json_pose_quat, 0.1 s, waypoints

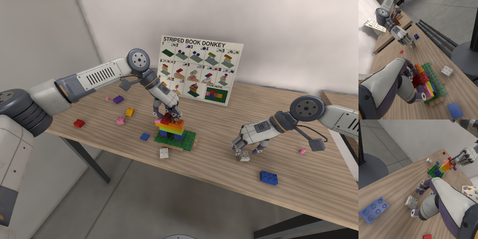R 403 -256 792, 0 0 -100, 5 100 0, 48, tips 15 15 124, 23 78 125, 6 79 125, -10 40 66, -21 39 60. L 518 30 854, -8 3 -100, 36 93 0, 21, tips 17 -22 107, 17 -70 108, 6 -45 63, -10 -43 56, -22 -42 51. Base. Head -2 46. Camera 131 -3 1246, 70 -2 -71, -3 -100 0
{"right": {"position": [0.403, -0.256, 0.792], "rotation": [0.000, -0.024, -1.000, -0.001], "gripper": 0.048, "thumb": [0.015, 0.015, 0.124], "index": [0.023, 0.078, 0.125], "middle": [0.006, 0.079, 0.125], "ring": [-0.010, 0.040, 0.066], "little": [-0.021, 0.039, 0.060]}, "left": {"position": [0.518, 0.030, 0.854], "rotation": [0.041, -0.181, -0.983, -0.007], "gripper": 0.021, "thumb": [0.017, -0.022, 0.107], "index": [0.017, -0.070, 0.108], "middle": [0.006, -0.045, 0.063], "ring": [-0.010, -0.043, 0.056], "little": [-0.022, -0.042, 0.051]}, "base": [0.000, 0.000, 0.000], "head": [-0.034, 0.796]}

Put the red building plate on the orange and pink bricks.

{"right": {"position": [0.403, -0.256, 0.793], "rotation": [0.000, -0.017, -1.000, -0.001], "gripper": 0.049, "thumb": [0.015, 0.014, 0.124], "ring": [-0.010, 0.040, 0.065], "little": [-0.022, 0.040, 0.059]}, "left": {"position": [0.519, 0.032, 0.860], "rotation": [0.030, -0.181, -0.983, -0.006], "gripper": 0.024, "thumb": [0.016, -0.020, 0.107], "index": [0.016, -0.072, 0.108], "middle": [0.006, -0.044, 0.067], "ring": [-0.010, -0.042, 0.057], "little": [-0.022, -0.041, 0.053]}, "head": [-0.040, 0.795]}
